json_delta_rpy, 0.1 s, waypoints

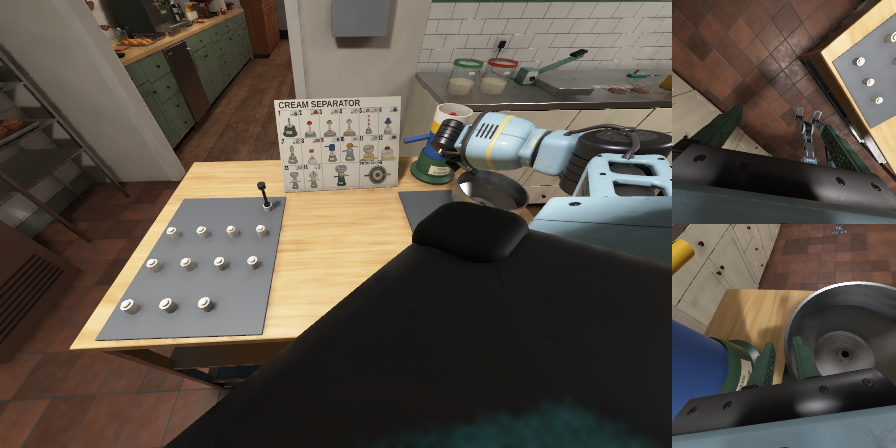R 340 -798 948, -22 -72 -66, -96 29 0, 26. L 473 410 1160, 0 0 -100, 0 -100 0, 110. Base. Head -40 48. Camera 141 -51 1375, 51 -43 -74, -64 -77 0

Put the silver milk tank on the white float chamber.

{"right": {"position": {"x": 0.0, "y": 0.0, "z": -15.0}}, "left": {"position": {"x": -0.1, "y": 0.3, "z": 0.2}, "rotation": {"roll": -0.1, "pitch": -0.1, "yaw": 0.0}}, "base": {"forward": 0.2, "left": 0.0, "turn_left": 0.0}, "head": {"pan": 0.2, "tilt": 0.0}}
